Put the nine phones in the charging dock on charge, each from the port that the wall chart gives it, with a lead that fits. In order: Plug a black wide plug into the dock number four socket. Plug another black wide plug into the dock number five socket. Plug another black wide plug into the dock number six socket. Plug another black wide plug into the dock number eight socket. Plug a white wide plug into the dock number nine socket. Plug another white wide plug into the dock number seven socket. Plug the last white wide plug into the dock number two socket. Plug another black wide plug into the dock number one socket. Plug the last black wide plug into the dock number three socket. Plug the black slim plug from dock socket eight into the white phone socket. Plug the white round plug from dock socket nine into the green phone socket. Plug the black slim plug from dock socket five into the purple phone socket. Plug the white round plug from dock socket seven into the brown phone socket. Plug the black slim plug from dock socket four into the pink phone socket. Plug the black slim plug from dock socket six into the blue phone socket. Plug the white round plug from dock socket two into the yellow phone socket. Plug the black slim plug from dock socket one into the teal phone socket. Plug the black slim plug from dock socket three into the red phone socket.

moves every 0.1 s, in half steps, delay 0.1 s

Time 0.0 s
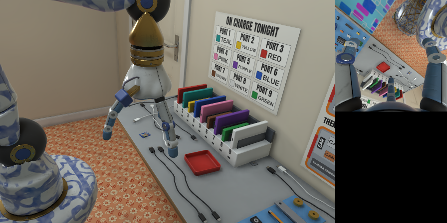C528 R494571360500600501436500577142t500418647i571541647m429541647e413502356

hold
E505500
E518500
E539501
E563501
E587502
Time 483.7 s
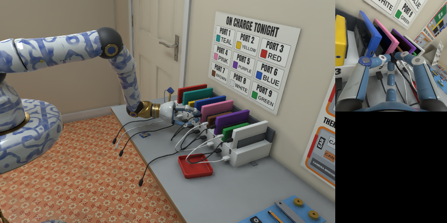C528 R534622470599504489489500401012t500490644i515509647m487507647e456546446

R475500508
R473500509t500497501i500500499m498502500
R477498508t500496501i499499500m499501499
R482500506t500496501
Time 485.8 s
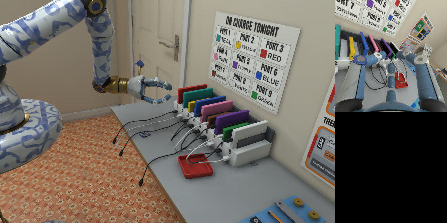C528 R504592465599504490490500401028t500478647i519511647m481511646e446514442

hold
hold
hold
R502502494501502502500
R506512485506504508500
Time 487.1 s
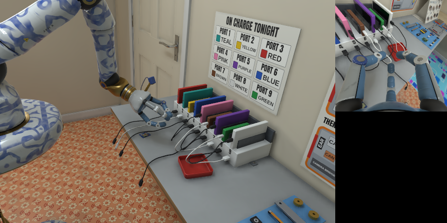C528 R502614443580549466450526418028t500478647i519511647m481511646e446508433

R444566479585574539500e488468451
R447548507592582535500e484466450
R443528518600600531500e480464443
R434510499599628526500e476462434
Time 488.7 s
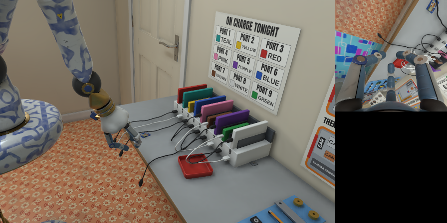C528 R476619416542589519580454538028t500478647i519511647m481511646e426486396

R502498501500502500500
hold
R500500500
R498502499
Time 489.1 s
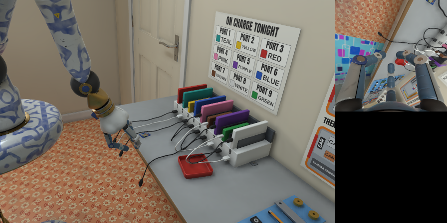C528 R476618415543588518582453533028t500478647i519511647m481511646e425485396

R496516501
R492534500
R492554498
R492566498
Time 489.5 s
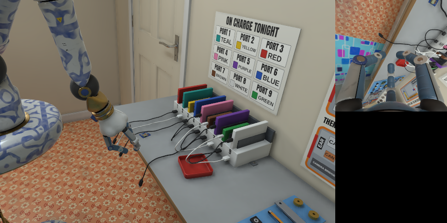C528 R475622415543588518582453533028t500478647i519511647m481511646e429488397

R493572496
R493570496501500498500
R495560497
R495548497500500500500
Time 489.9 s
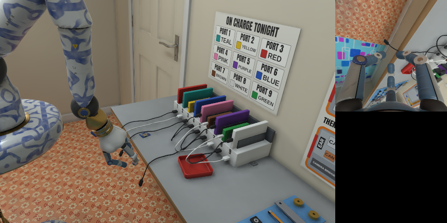C528 R474636414544588518582453533028t500478647i519511647m481511646e443500397

R496526499
hold
hold
R500500500
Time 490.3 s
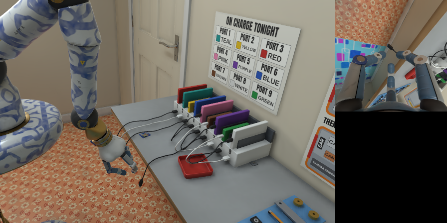C528 R473643414544588518582453533028t500478647i519511647m481511646e448507396

hold
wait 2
R503506503498506499500
R505512505496512499500
R506516508494516498500
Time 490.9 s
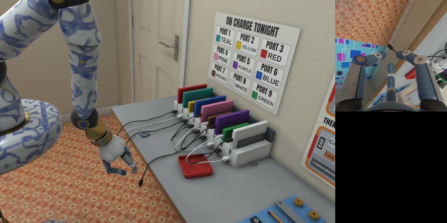C528 R474643414544588517582453532028t500478647i519511647m481511646e449507397

R508518508492518498500
R508520508490518497500
R510520509490518497500
R508522508492520498500
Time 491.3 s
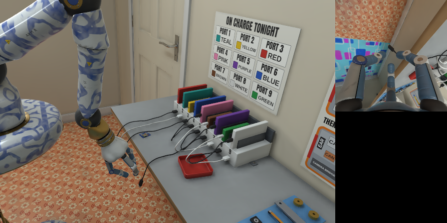C528 R475647415547588507585453525028t500478647i519511647m481511646e452511407

R510520509493520496500
R508518508492516498500
R506514508494514498500
R503508505
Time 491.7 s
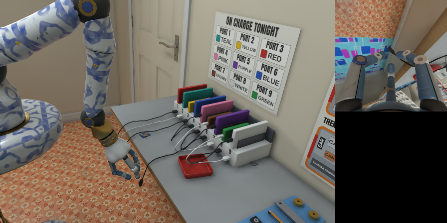C528 R477652417548588496587453516028t500478647i519511647m481511646e455516417

hold
hold
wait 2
R501500498500496500500
R501500498502492501500
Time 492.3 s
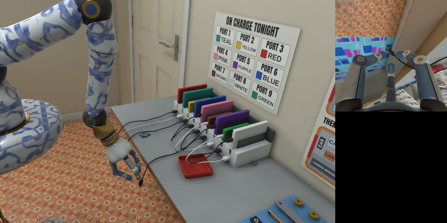C528 R478653417548587493587453513028t500478647i519511647m481511646e455517420

R501502496504490501500
R501502496504488501500
R503500497504488501500
R501500496504488501500
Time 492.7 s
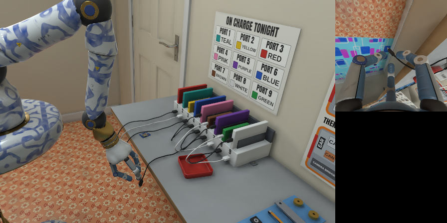C528 R478653417548588498586453518028t500478647i519511647m481511646e456517416

R501500496504488501500
R501502496504488501500
R503502497504488501500
R501502496504488501500
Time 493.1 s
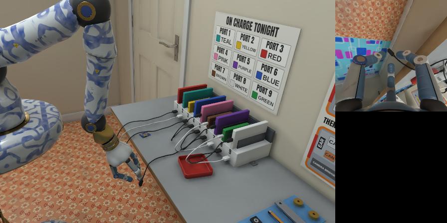C528 R478653416548588505585453524028t500478647i519511647m481511646e456517411

R501500496504488501500
R503500497504488501500
R503500497504488501500
R501502496504488501500
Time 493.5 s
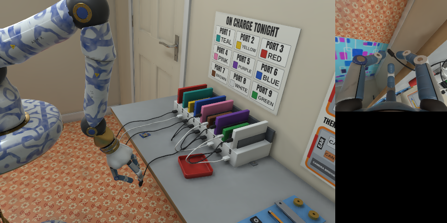C528 R479654416546588511583453531028t500478647i519511647m481511646e456517405

R501502496504488501500
R501502496504488501500
R503500497504488501500
R503500497504488501500
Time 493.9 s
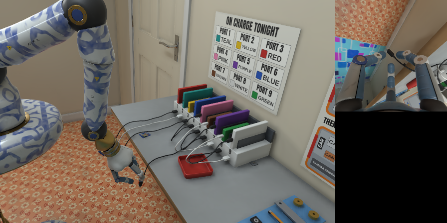C528 R479654416544588517580452536028t500478647i519511647m481511646e456518400

R503502497504488501500
R501502496504488501500
R501502496504488501500
R503500497504488501500
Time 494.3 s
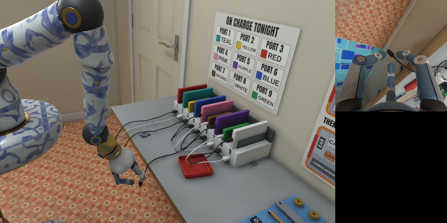C528 R479654415542588524577452542028t500478647i519511647m481511646e455518394

R503500497504488501500
R501500496504488501500
R501502496504488501500
R503502497504488501500
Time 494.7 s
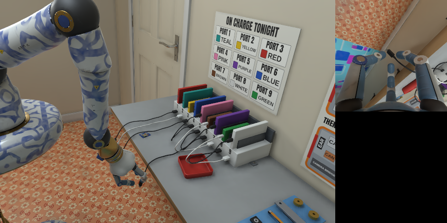C528 R480655415539587529573451547028t500478647i519511647m481511646e454519388

R503502497504488501500
R501500496504488501500
R501500496504488501500
R502502499504488501500
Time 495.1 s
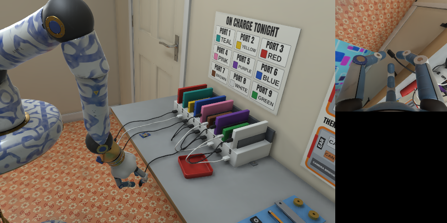C528 R480655414536587535569450553028t500478647i519511647m481511646e453520381

R502502499506488502500
R503500497504488501500
R501500496504488501500
R501502496504488501500
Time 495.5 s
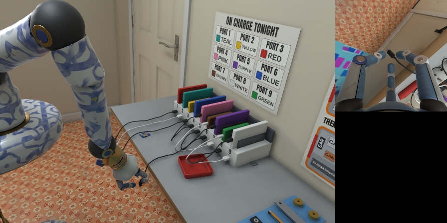C528 R481655414532586540565449556028t500478647i519511647m481511646e450522374

R504508499504490501500
R507516504502492499500
R508520510
R506520510
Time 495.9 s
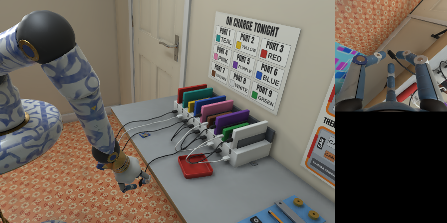C528 R482657414528585545560448560028t500478647i519511647m481511646e448526366

R502512507
hold
hold
hold
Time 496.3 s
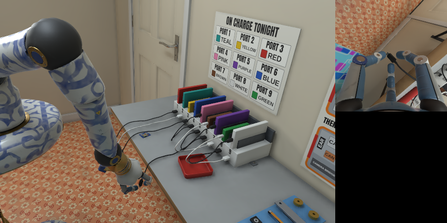C528 R482660416528585545560448561028t500478647i519511647m481511646e450529368

Rt500505500i496497500m504498500
hold
Rt500505500i495497500m504498500
Rt500505500i495497500m504498500
Rt500505500i495497500m504498500
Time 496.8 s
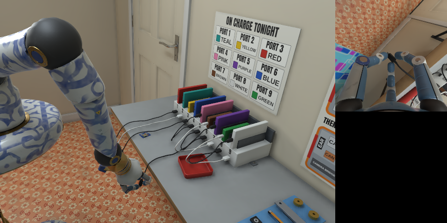C528 R482659416528585545560448561019t500483647i515508647m484509647e450529368

Rt500505500i495497500m504498500
Rt500505500i499500500m501500500
Rt500505500
Rt500506500m500500499
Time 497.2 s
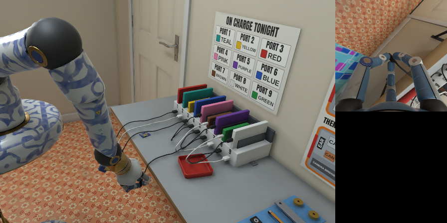C528 R482659416528585545560448561011t500489647i512506648m486508647e450529368

Rt500502500i497499499m503499499
Rt500503497i492496496m508496496
Rt500506495i487493493m512493494
Rt500508495i486492492m514492493
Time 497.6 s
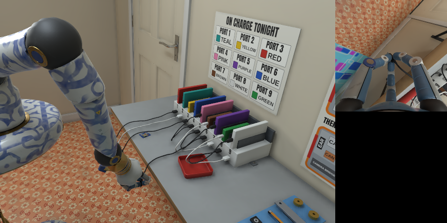C528 R482659416528585545560448561008t500493647i512506647m487507647e450529368

Rt500506497i486494493
Rm513495493
hold
hold
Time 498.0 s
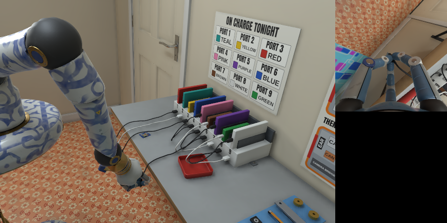C528 R482659416528585545560448561004t500495645i511504647m488505646e450529368

R502486501495502505500i486496492m513495493
R504470501487504509500
R503456503480504513500
R503446503477506517500
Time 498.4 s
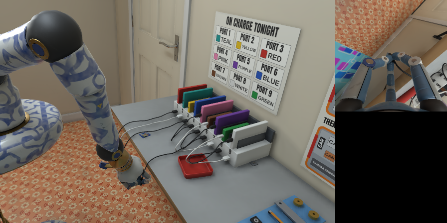C528 R483657416526587541562452562004t500495645i511504646m488505646e450524371

R505436503473506518500
R505430503468506518500
R507426504468500520500
R510426503468490518500t500504498m514496493
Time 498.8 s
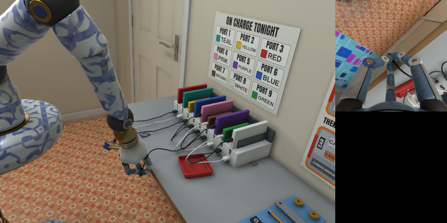C528 R483644415517596522569473567004t500495645i511504646m488505646e446510382

R513432499474478514500
R515444500480470511500
R515454498485466509500i485496493
R514458495488464507500
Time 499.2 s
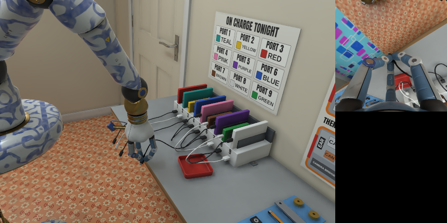C528 R485630415505600504561493579004t500495645i511504646m488506646e442503384

R514460495490462506500
R514460495490462506500i485496492m515495492
R514462495490464506500
R515462498488464505500
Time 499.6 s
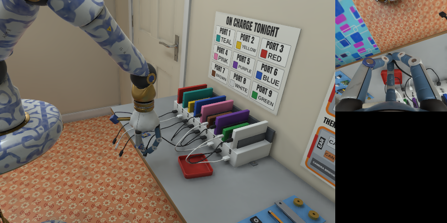C528 R488622414501600497537502593004t500495645i511504647m488506646e440501383

R514464502489462503500
R513468506489462503500t500503498i484496492e499496504
R511474511489462501500
R512478516488464499500
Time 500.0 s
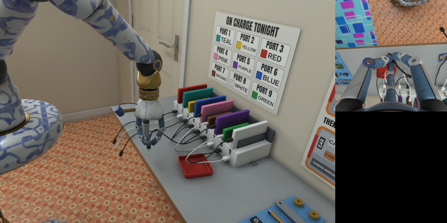C528 R490614414500599490510510599004t500495645i511504647m488505646e439500384

R510484523488464497500
R509490529489464495500t500503499
R508492531489464495500
R510492534487464494500
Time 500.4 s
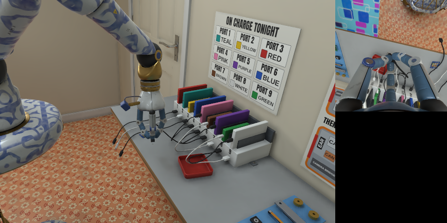C528 R493611418506598482484518597004t500495645i511504647m488505646e440499388

R510492534487464493500
R508492533489462493500
R508492531489462495500
R508494533489464495500e506500518
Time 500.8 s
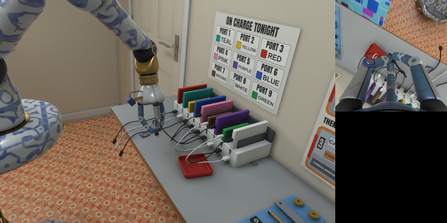C528 R495609425516596477460528587004t500495645i511504647m488505646e441498395

R510494534489464493500e504500518
R508492531487464493500e501498519
R508492531487464493500
R508492533489464495500t500502499
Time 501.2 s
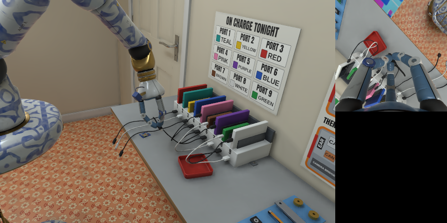C528 R497608432527593474440537571004t500495645i511504647m488505646e441498399

R508494531487464494500i484497491
R509496529486464492500m516496492
R511496530484466492500
R509498527484468492500
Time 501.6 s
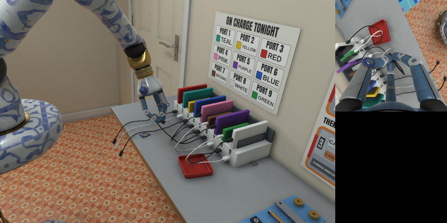C528 R499606439538589474425546549004t500495645i511504646m488505646e442497403

R506500516491480494500
hold
R500498500
Rm516495491
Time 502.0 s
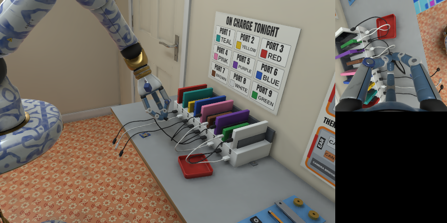C528 R501606442545585475421552533004t500495645i511504646m488505646e442498407

R499500502498498499500
R504500509491488496500
R507500520484476492500
R510500525480468489500
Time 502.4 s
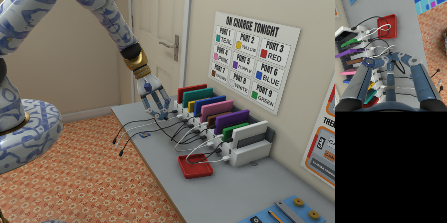C528 R501606443547584474421554529004t500495645i511504646m488505646e442498408

R509500527480468489500e507508520
R510502525482468489500
R510502525482468489500i483497491
R510500525480468489500
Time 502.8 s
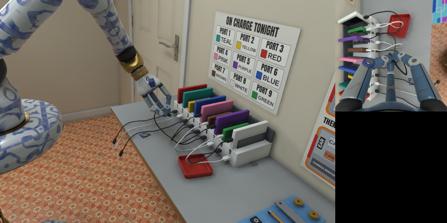C528 R504606448560576475422562503004t500495645i511504646m488505646e443499413

R510500525478468488500
R510504525478470488500
R510506525476472489500m516496491
R510508525472476488500
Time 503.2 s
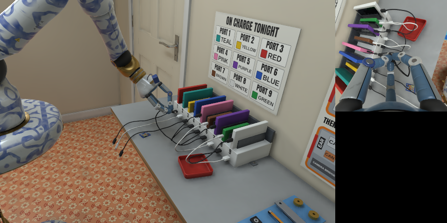C528 R506606454571567480430567476004t500495645i511504646m488505646e444501418

R510508523470480488500
R508512523468482487500e518534542
R506514522466486489500
R507516520464490488500
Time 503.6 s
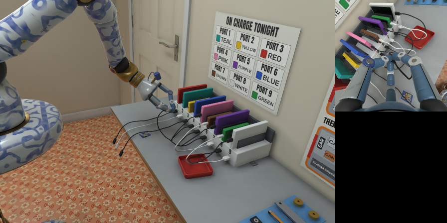C528 R508608459579557478441564451004t500495645i511504646m488505646e447507427

R507518520464490486500
R507518520464490486500
R509516521464490486500
R507516520464490488500
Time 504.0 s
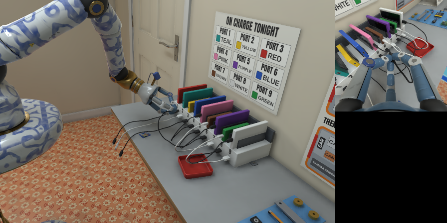C528 R510611463586543472451553431004t500495645i511504646m488505646e449516438

R507518520464490488500e503552544
R508518519464492486500
R508518519466492487500
R507516520466490487500
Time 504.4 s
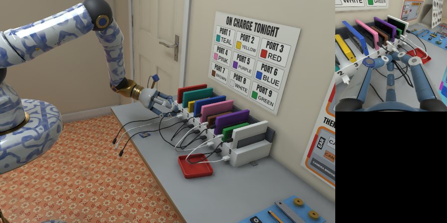C528 R512615467591527468460537416004t500495645i511504646m488505646e449527449

R508516519464490488500
R508518519464490488500
R508518519466490489500
R510514517470492490500e494544521
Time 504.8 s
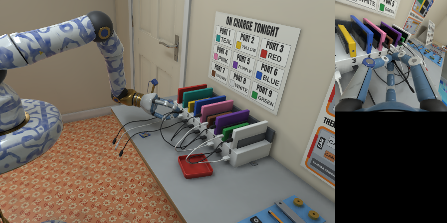C528 R514618471595510470469517406004t500495645i511504646m488505646e447537458

R512512516475494491500i483498491
R523510516485496494500
R534508521491496496500
R538508520i483497491
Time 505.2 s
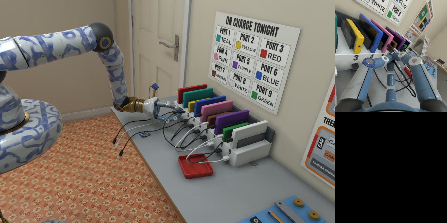C528 R518621475596499474474501404004t500495645i511504646m488505646e446546462

R537506518
R522502510
R507500504
hold
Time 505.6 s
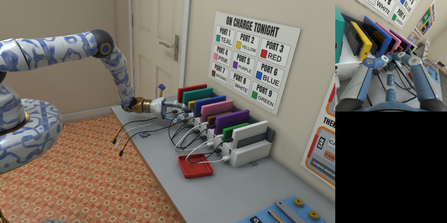C528 R525622479597498474474500403004t500495645i511504646m488505646e445551463

hold
hold
R502500501500498500500i481496490m519494490
R504498501499496502500t500503499i480496489m520494489
R506498502m519495489
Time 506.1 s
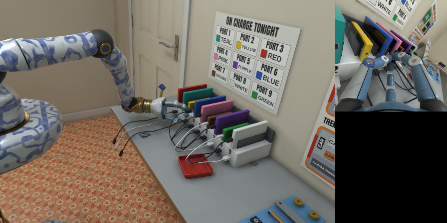C528 R525622479597498475475500403004t500495645i511504646m488505646e445551463

R506498502500496500500
R503500503
R503498503502496501500
R503498503
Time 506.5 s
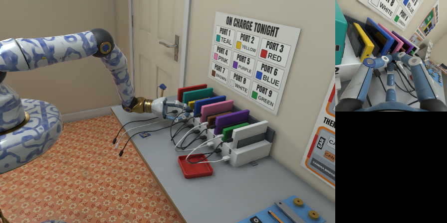C528 R526622480597498478478500403004t500495645i511504646m488505646e446550463

R506498502500496500500
hold
R504498501
R504500501e506504493
